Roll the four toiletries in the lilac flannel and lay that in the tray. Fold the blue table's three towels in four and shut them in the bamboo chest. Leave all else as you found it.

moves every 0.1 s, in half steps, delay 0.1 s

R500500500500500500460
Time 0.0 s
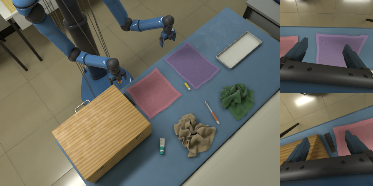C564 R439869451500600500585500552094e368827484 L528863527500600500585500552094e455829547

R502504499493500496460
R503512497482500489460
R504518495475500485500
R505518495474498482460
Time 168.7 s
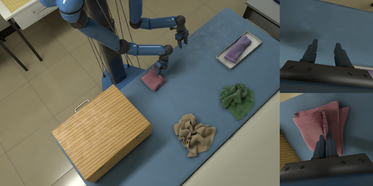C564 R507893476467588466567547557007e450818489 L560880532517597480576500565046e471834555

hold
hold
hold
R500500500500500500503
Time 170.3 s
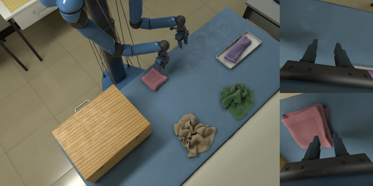C564 R515883484494598481575517564039e440824488 L560880532517597480576500565046e471834555

R504478507509500482500
hold
R502500501
hold
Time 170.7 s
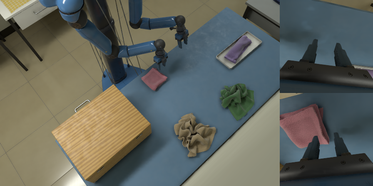C564 R516880485505599487576505564040e433827487 L559880532517597480576500565046e471834555

hold
hold
hold
hold
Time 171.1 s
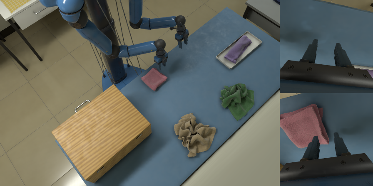C564 R516880485505599486576505564040e433827487 L560880532517597480576500565046e471834555

R484490483496512491500 L491500489
R467480468494524484497 L482502476501500502503
R459476462495528480500 L476500473
R459474462495528480500 L476498473502500501504
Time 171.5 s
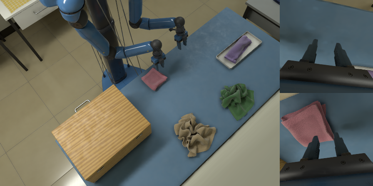C564 R512877481511598483583500555040e427830487 L557880529516597481576500565046e470834556

R459476462495528480500 L476500473502500501500
R461476462495528480500 L478502473501500502500
R463476463495528480500 L480502476501500502500
R463476463495530480500 L480500476501500502500
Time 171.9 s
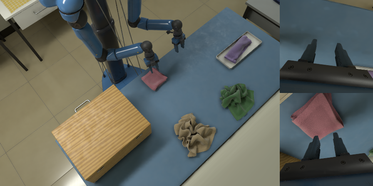C564 R502871472522595476592487536037e413833485 L552880523515597483576500565050e468833558

R461476462495530480500 L478500473501500502500
R461476462495528482497 L476500473501500502504
R463474463495528482500 L476500473501500502500
R466474464495528480496 L478502473503500503505
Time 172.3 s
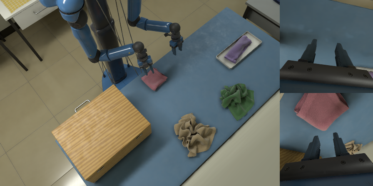C564 R494866464530590467595474516037e401834485 L547880517513598484576500565050e467833560

R473474470496524476500 L480502476
R480474474499522475500 L478502473502500501506
R486474477499520473500 L476502473502500501500
R487472478499520473500 L473504470501500502500
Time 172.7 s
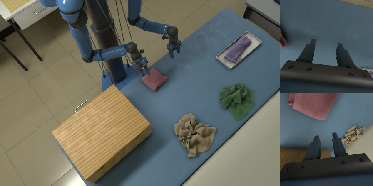C564 R488860458539583459590457499033e390834485 L542881511512598486576499565056e468833562

R487472478499520473500 L468506466500502506500
R489472478499520473500 L463510461497502510500
R489472478501518473497 L460512456497500512500
R487470478501518473500 L458514455497500512500
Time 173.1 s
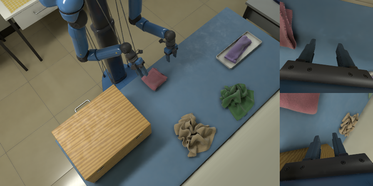C564 R486854453548573452578439486033e382833486 L535883503507599486576504565056e470833564

R487470478499520473500 L456514455497500512500
R487472478499520473500 L456514455497502512500
R487472478499520473500 L456512455497502512500
R487470478499520473500 L456512457497500512500
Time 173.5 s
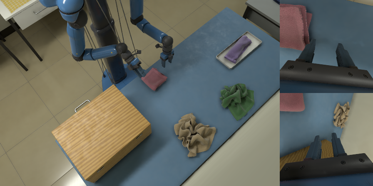C564 R483847448555563445561425476030e374831487 L525886493499599484576511564056e473833563

R487470478501520473500 L456514455497500510500
R486470477501520473500 L456514455497500510503
R486470477499520473497 L461514460497502512500
R487472480499518475497 L466516466497502512500
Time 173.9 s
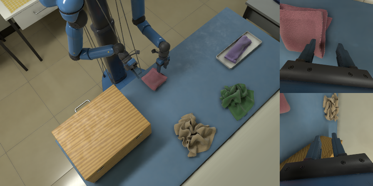C564 R480841443557551436540414467030e369829488 L515889484491598483575518564056e477834561

R491484487500512484500 L476520475
R497494495500504494497 L486522484
L492522492
L497522497
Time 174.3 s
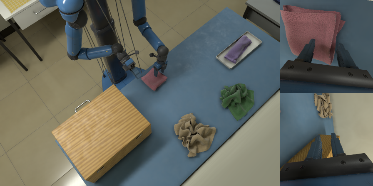C564 R478838440558545432529411465027e367828488 L510894479487598482575521563059e479834559

L498520499
L500518500
L500516500
L500512500500500500497
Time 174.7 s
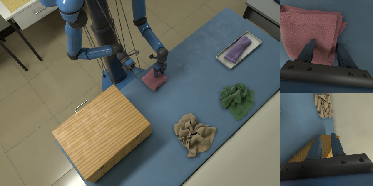C564 R478838441558545432529411466027e367828488 L510898479487598482575521563059e479834559

L500508500500500500509
hold
hold
hold
hold
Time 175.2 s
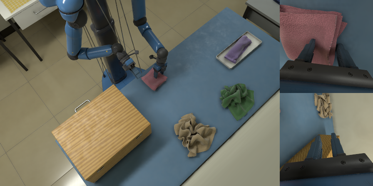C564 R478838441558545432529411466027e367828488 L510899479488598483575521563058e479834558

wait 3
R502500499
R503500497
hold
hold
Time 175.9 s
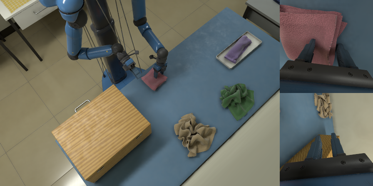C564 R478838440558545432529411466027e367829488 L510899479488598483575521563058e479834558

hold
L498506499498500501493
L498506499498500501490
L497506497497500503500
L495504496496500505490
L495504495
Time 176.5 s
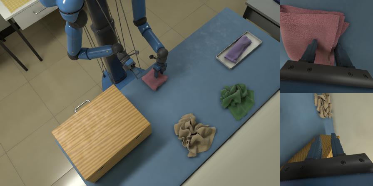C564 R479838440558545432529411466027e367829488 L510899479487597482574522563049e479834559

L495504496497500503497
R500500500 L495504496
L495502496497500503495
L495502496
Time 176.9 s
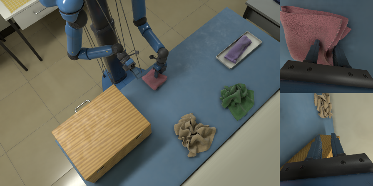C564 R478838440558545432529411466027e367829488 L509899478484597479574525562038e479834559

L497502497499500504494
L495502496
L497502497498500501495
L495502496497500503500
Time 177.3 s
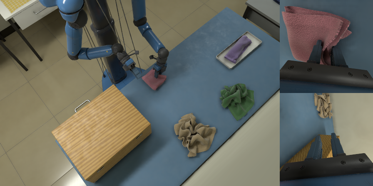C564 R478838440558545432529411466027e367829488 L508899477482596478573528562027e479834558

L496502499497500503490
L497502497498500501490
L495502496499498502492
L495502496499500502492
